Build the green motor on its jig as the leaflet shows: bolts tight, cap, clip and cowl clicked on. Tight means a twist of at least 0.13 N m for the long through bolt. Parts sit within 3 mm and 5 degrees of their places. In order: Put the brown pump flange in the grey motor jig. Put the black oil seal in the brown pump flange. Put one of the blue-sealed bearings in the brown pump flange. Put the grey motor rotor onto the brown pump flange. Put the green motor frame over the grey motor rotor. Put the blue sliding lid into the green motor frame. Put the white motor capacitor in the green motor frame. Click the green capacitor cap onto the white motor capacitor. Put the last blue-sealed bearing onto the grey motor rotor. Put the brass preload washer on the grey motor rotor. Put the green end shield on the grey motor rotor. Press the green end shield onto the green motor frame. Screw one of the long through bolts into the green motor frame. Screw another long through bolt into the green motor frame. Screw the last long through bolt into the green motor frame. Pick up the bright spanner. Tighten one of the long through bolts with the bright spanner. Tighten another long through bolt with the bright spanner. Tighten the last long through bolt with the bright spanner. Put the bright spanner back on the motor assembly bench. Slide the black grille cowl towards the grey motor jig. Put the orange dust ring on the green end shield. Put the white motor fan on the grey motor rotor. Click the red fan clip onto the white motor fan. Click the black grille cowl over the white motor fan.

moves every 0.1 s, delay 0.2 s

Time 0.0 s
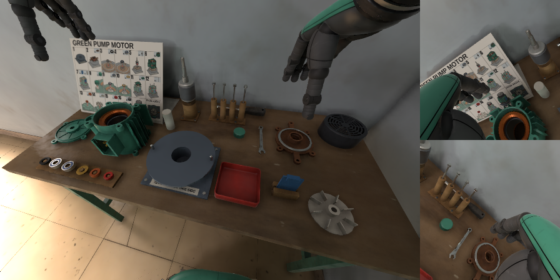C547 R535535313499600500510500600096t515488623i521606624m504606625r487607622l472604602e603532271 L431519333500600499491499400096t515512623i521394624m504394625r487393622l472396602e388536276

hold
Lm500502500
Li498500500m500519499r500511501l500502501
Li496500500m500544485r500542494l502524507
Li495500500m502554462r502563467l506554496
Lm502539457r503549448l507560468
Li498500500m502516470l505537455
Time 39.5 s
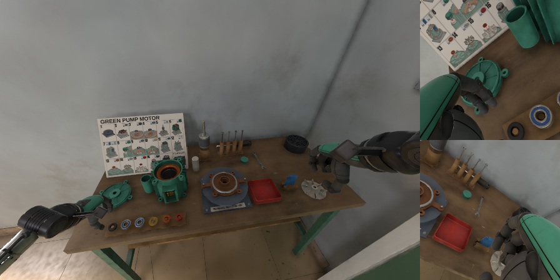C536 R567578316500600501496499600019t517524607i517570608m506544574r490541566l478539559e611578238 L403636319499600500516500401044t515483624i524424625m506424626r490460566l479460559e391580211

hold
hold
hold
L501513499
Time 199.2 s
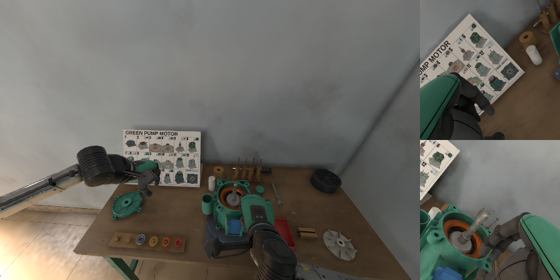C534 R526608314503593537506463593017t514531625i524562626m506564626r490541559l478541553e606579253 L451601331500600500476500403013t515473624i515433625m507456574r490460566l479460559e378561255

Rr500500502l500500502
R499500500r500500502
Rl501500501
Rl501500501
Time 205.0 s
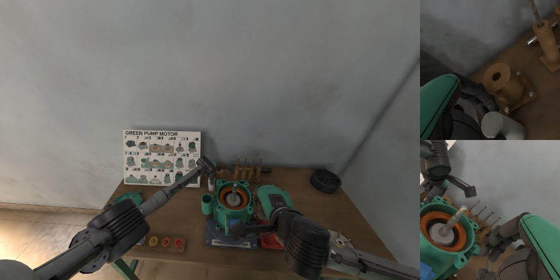C534 R534605316503595530504470595015t515532625i524561626m506562626r490540566l478539559e613571250 L498652384500600500493500400029t515477625i524433625m506432626r490459566l479460559e450583291

Lt502478494i499511497m499511496r500500497l501499498
Lt502479494r500500497l501499498
Lr500500497l501499498
Lr500500497l500500498
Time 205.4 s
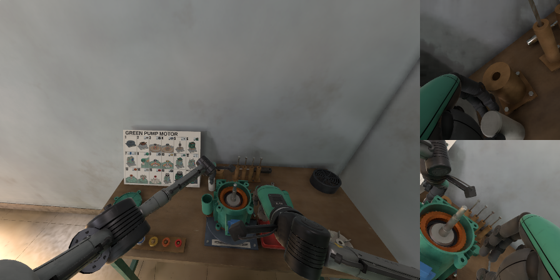C534 R534605316503595530504470595015t515532625i524561626m506562626r490540566l478539559e613571250 L498652384500600500493500400027t515475624i524433625m506433625r490459562l479460556e450583291

hold
Lr500499497l500500498
hold
hold
L499489499r499499498l500499499
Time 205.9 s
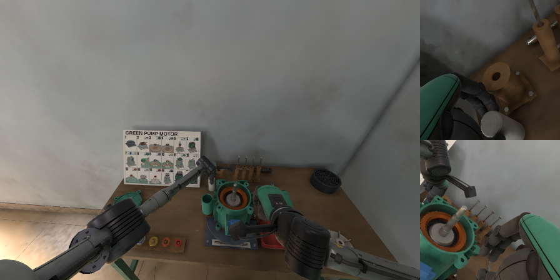C534 R534605316503595530504470595015t515532625i524561626m506562626r490540566l478539559e613571250 L498652384500600500493500400027t515475624i524434625m506433625r490459558l479459553e450583291

L499476499
L499461500e484496505
L500451500
L499444500
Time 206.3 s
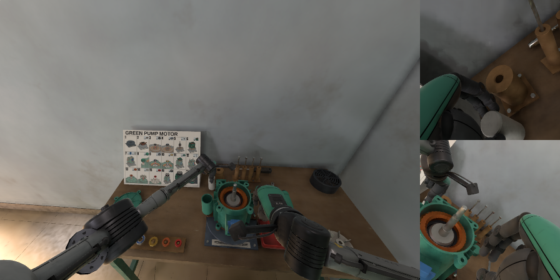C534 R534605316503595530504470595015t515532625i524561626m506562626r490540566l478539559e613571250 L498646384500600500493500400027t515475624i524434625m506433625r490458556l478458551e446583292

L499442500
L500441499
L500441498
L499443492
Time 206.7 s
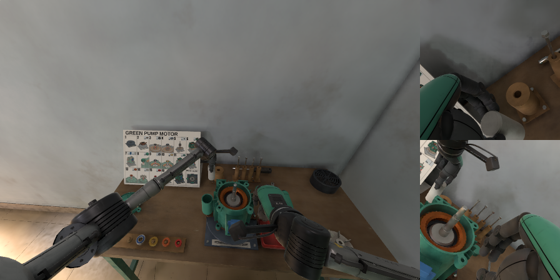C534 R534605316503595530504470595015t515532625i524561626m506562626r490540566l478539559e613571250 L498628384500600501494501400027t515475624i524434625m506433625r490458556l478458551e442581294

L497448483e489490507
L495460468
L494474455
L493488446
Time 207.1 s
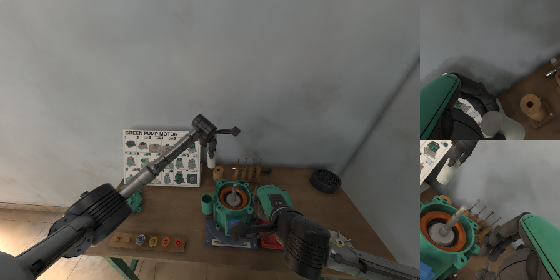C534 R534605316503596529504470595015t515532625i524561626m506562626r490540566l478539559e613571250 L498603380500600501494501400027t515475624i524434625m506433625r490458556l478458551e437577296

L493495444
L493499444
L494501446
L494506454e483511484
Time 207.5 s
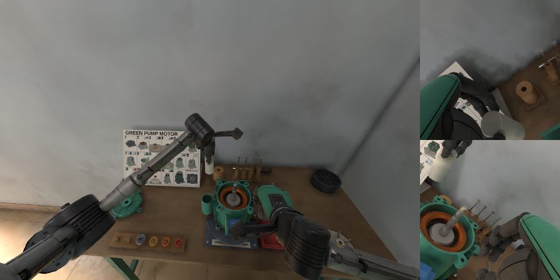C534 R534605316503595530504470595015t515532625i524561626m506562626r490540566l478539559e613571250 L496598359500600501493501400027t515475624i524434625m506433625r490458556l478458551e428584289

L496512465e486509486
L497518481e490507488
L499520493
L500514499499499500500
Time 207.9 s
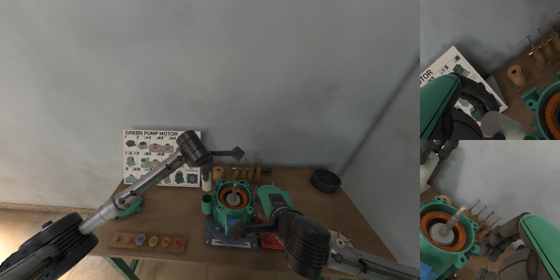C534 R534604316503595530504470595015t515532625i524561626m506562626r490540566l478539559e613571250 L494601342500600501493501400027t515475624i524434625m506433625r490458556l478458551e422588282

hold
hold
hold
hold
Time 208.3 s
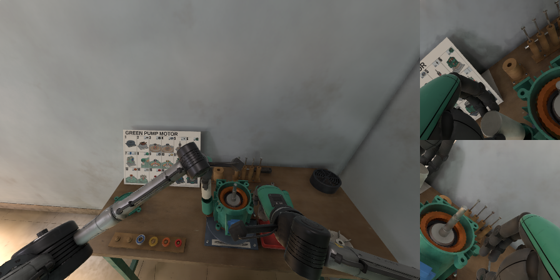C534 R534605316503595530504470595015t515532625i524561626m506562626r490540566l478539559e613571250 L494606341500600500494500400027t515475624i524434625m506433625r490458556l478458551e421589281

L500501499
L501504498
L501505498
L501505498501500500500
L501505498
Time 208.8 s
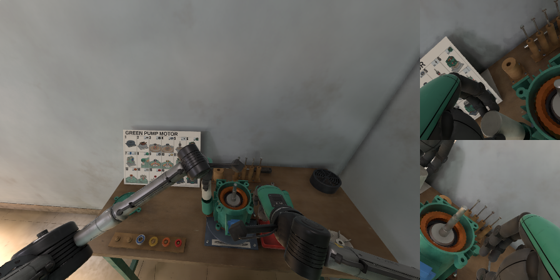C534 R534605316503595530504470595015t515532625i524561626m506562626r490540566l478539559e613571250 L494607340500600500494500400027t515475624i524434625m506433625r490458556l478458551e421589280

L501505497
L501505497
L501505497
L500505498501500500500
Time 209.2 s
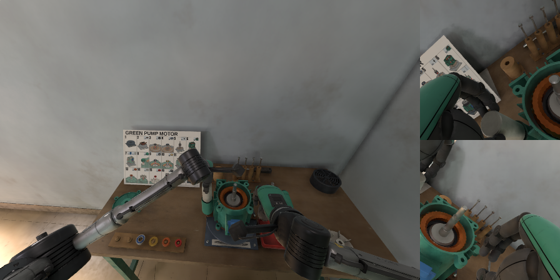C534 R534605316503595530504470595015t515532625i524561626m506562626r490540566l478539559e613571250 L494609339500600501494501400027t515475624i524434625m506433625r490458556l478458551e421590279

L500505499t503479494i497511497m500510497r500499500l500500499
L500506500
L500506500
L500506500
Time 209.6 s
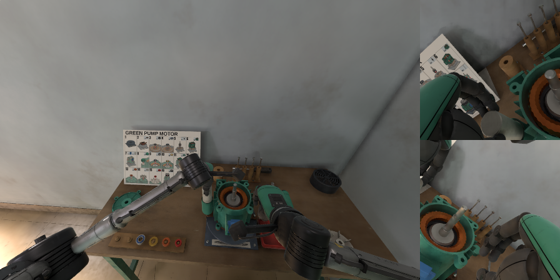C534 R534605316503595530504470595015t515532625i524561626m506562626r490540566l478539559e613571250 L495612339500600502494502400027t516475624i523433625m506433625r490457556l478458551e420591278

L500506500
L500506500
L500505500
L500505500
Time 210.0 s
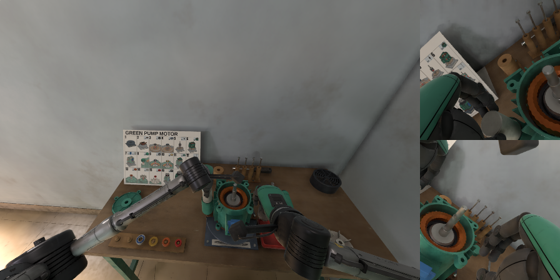C534 R534605316503595530504470595015t515532625i524561626m506562626r490540566l478539559e613571250 L494615339500600502494502400027t516475624i523433625m506433625r490457556l478458551e420591277

L500505500
L500506500t501479494
L500506500
L500506500
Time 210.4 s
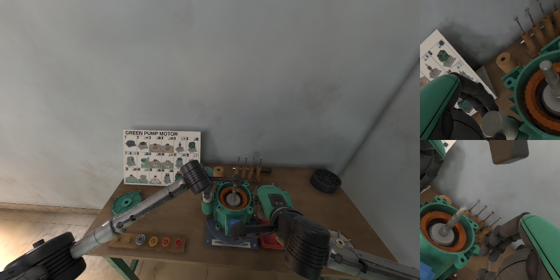C534 R534605316503595530504470595015t515532625i524561626m506562626r490540566l478539559e613571250 L495617339500600502494502400027t516475624i523433625m506433625r490457556l478458551e420592276

L500505500
L500505499
L500506499
L500506500
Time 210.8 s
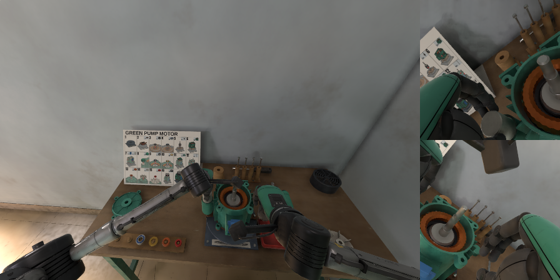C534 R534605316503595530504470595015t515532625i524561626m506562626r490540566l478539559e613571250 L494619339500600502494502400027t516475624i523433625m506433625r490457556l478458551e420592276

L500506500
L500505500
L500505500t500479494
L500505500
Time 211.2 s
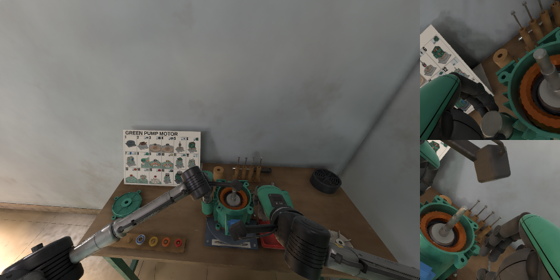C534 R534605316503595530504470595015t515532625i524561626m506562626r490540566l478539559e613571250 L494622339500600502494502400027t516475624i523433625m506433625r490457556l478458551e419593275

L500506500
L500506500
L500506500
L500505500
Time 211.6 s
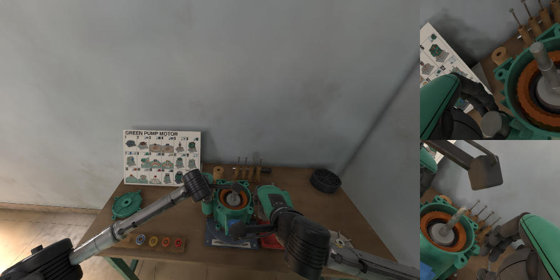C534 R534605316503595530504470595015t515532625i524561626m506562626r490540566l478539559e613571250 L494624339500600502494502400027t515475624i523433625m506433625r490457556l478458551e419593274

L500507499
L500499500
hold
hold
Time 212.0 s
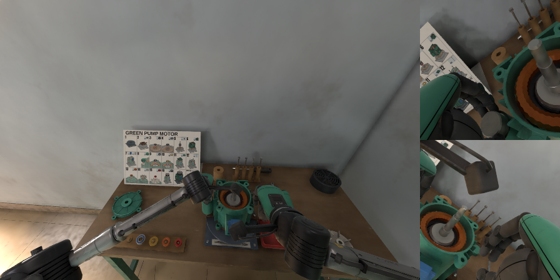C534 R534605316503595530504470595015t515532625i524561626m506562626r490540566l478539559e613571250 L495625339500600502494502400027t515475624i523434625m506433625r490457556l478458551e419594274

hold
L500500499
hold
Lt501485496i500508498m500508497
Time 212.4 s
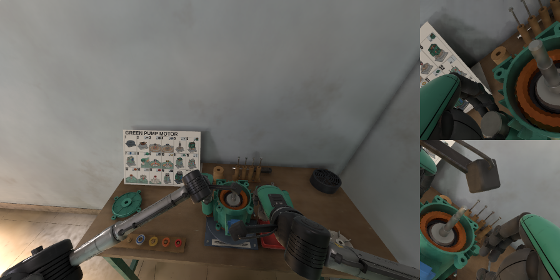C534 R534605316503595530504470595015t515532625i524561626m506562626r490540566l478539559e613571250 L494625339500600502494502400027t514475624i523434625m506433625r490457556l478458551e419594274

Lt500496499i500502499m500502499
Lt500501500i500499500m500499500
Lt500501500i499498500m500498500
Lt500501500i499498500m500498500
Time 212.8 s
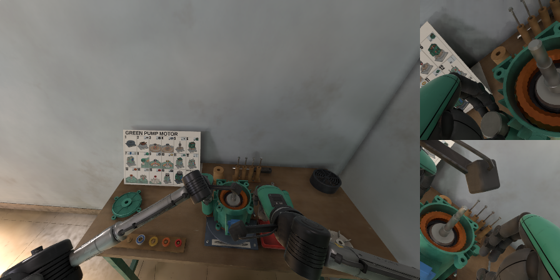C534 R534605316503595530504470595015t515532625i524561626m506562626r490540566l478539559e613571250 L495625339500600502494502400029t514477624i523433625m506433625r490457556l478458551e419594274

Lt500502500i500497500m500497500
L500500500i500498500
Lt500501500m500498500
Lm500498501
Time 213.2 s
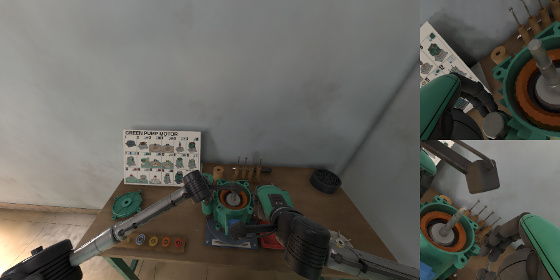C534 R534605316503595530504470595015t515532625i524561626m506562626r490540566l478539559e613571250 L495625339500600502494502400035t514479624i523430625m506429625r490457556l478458551e419594274

Lm500499500
Li501499500r500500503l500501501
Lt501499500r500501504l501502505
Li501499500r500502507l501501504
Ll501501506
R503496508497500500500t500495500i500505500m500505500 L499491500r500500503
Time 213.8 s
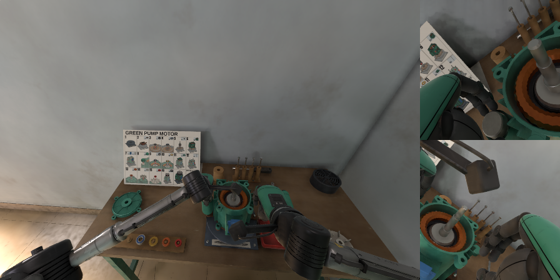C534 R534605316503595530504470595015t515532625i524561626m506562626r490540566l478539559e613571250 L495625339500600502494502400036t515479624i523429625m506428625r490458560l478460554e419594274

R509491521491500501500t500489500i500511500m500510500 L497478500r500500502l500501504
R515486535486501501500t500484500i500515500m500515500 L487469498500502500500r500500502l500500502
R518484545483501502500t500483500i500517500m500517500 L473469496499504501500
R519491549484501502500t500486500i500514500m500514500 L461472494499505501500r500501501
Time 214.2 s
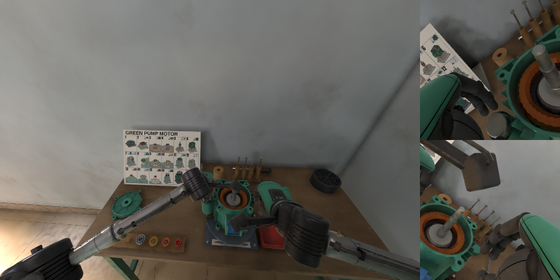C534 R535603319503597525505475597025t515527625i524567626m506567626r490540566l478539560e613570252 L494621339500600502494502400035t515479624i524428625m506428625r490459564l478461558e419593275

R519504549487500502500m500508499e491493521 L456474493499505500500
R518520545492500502500 L455475492499505500500
R518532541 L455474492499505500500e457475484
R517540538 L457476492499505500500
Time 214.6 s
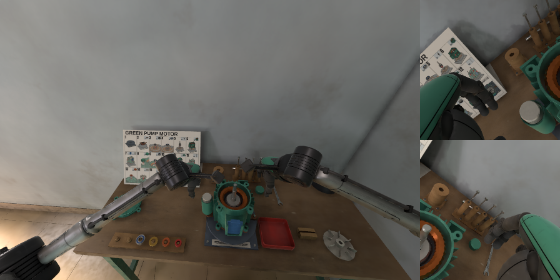C534 R544602339501600501506498600062t515509625i524585626m507585625r490540566l478539560e609566262 L479608336500600501487501401035t515479624i524428625m506428625r490460566l478461560e403586270

R517542537 L458477493499505501500
R516542536 L463479493499505501500
R516542536 L468481494499504500500
R516542536 L474485495499503500500
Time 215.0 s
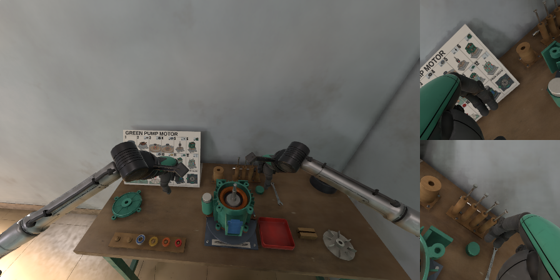C534 R550615353500600500506500600063t515508625i524586626m507586625r490540566l478539560e605569265 L463599334500600500481500402035t515479624i524428625m506428625r490460566l478461560e391578265

R516542536 L479488497500502500500
R516541536501501500500 L486492498500502500500
R515540535
R513539529
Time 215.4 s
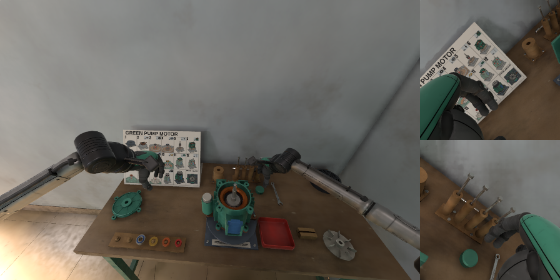C534 R557633370500600499506501600063t515508625i524586626m507586625r490540566l478539560e594574272 L452592331500600500476500403035t515479624i524428625m506428625r490460566l478461560e380566257

R509538520
R505533511 L499500500
R502528504
R500519500
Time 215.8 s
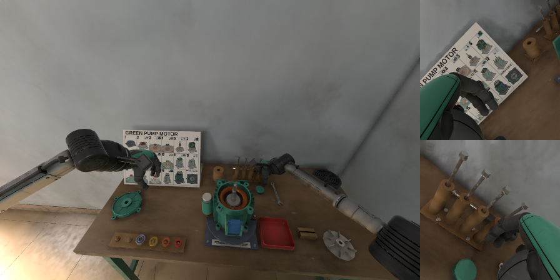C534 R561647380499600499507501600063t515508625i524586626m507586625r490540566l478539560e585576277 L451592331500600500475500403035t515479624i524428625m506428625r490460566l478461560e380566256

R500509499
R500502500
hold
hold
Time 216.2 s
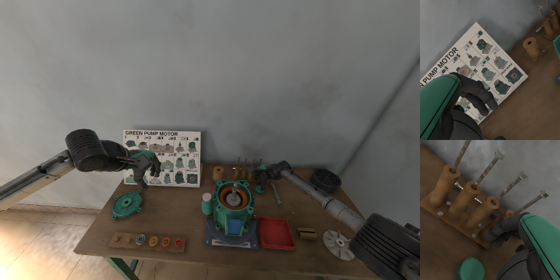C534 R562655381500600500507500600063t515508625i524586626m507586625r490540566l478539560e579577279 L451592331500600500476500403035t515479624i524428625m506428625r490460566l478461560e380565256

R502514499
R504527499
R503532499
R501524500500500500500
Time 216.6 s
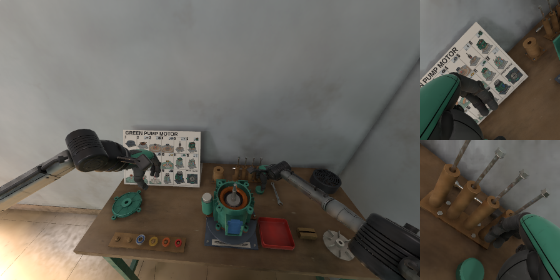C534 R562658381500600500507500600063t515508625i524586626m507586625r490540566l478539560e576578280 L451592331500600500476500403035t515479624i524428625m506428625r490460566l478461560e380565256

R500514500
R500505500
hold
hold
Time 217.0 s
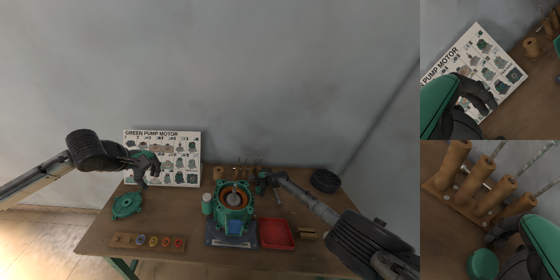C534 R563667381500600500507500600063t515508625i524586626m507586625r490540566l478539560e568578282 L451592331500600500476500403035t515479624i524428625m506428625r490460566l478461560e380565256

Rt500504500i500497500m500495501
hold
Rt500504500i500497500m500495500
Rt500503500i500496500m500494500
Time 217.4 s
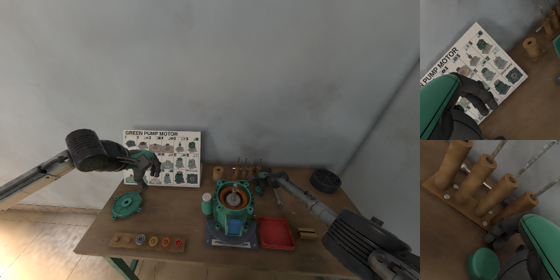C534 R563667381500600500507500600057t515511625i524584626m506582626r490540566l478539560e568578282 L451592331500600500476500403035t515479624i524428625m506428625r490460566l478461560e380565256

Rt500504500i500496500m500494500
Ri500495500m500495500
Rt500504500i500494500m500494500
Rt500504500i500494500m500494500
